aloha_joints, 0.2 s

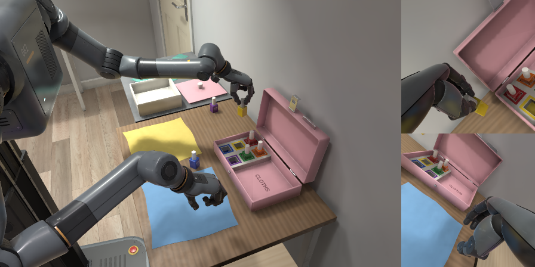R joints -9 36 -32 121 5 -60 36, 459 -186 125, 1 1 -100, 99 16 1, 37, tips 16 20 124, 26 73 125, 6 73 125, -13 40 66. L joints 27 26 -25 81 18 -55 25, 690 215 165, 8 -2 -100, -99 9 -8, 8, tips 17 -34 123, 24 -58 124, 6 -59 124, -13 -42 57. Torso joints 791. Base. Camera 378 -701 793, 12 77 -63, 98 -19 -5
[0.465, 0.449, -0.443, 1.407, 0.316, -0.967, 0.445, 0.08, 0.017, -0.034, 0.123, 0.024, -0.058, 0.124, 0.006, -0.059, 0.124, -0.013, -0.042, 0.057, -0.155, 0.635, -0.556, 2.111, 0.079, -1.047, 0.621, 0.38, 0.016, 0.020, 0.124, 0.026, 0.073, 0.125, 0.006, 0.073, 0.125, -0.013, 0.040, 0.066, 0.791, 0.000, 0.000, 0.000]

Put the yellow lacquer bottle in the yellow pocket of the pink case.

[0.445, 0.438, -0.500, 1.490, 0.384, -0.969, 0.341, 0.00, 0.018, -0.044, 0.120, 0.024, -0.053, 0.123, 0.006, -0.054, 0.123, -0.013, -0.042, 0.056, -0.155, 0.635, -0.556, 2.111, 0.078, -1.046, 0.621, 0.39, 0.016, 0.020, 0.124, 0.026, 0.073, 0.125, 0.006, 0.073, 0.125, -0.013, 0.040, 0.066, 0.791, 0.000, 0.000, 0.000]
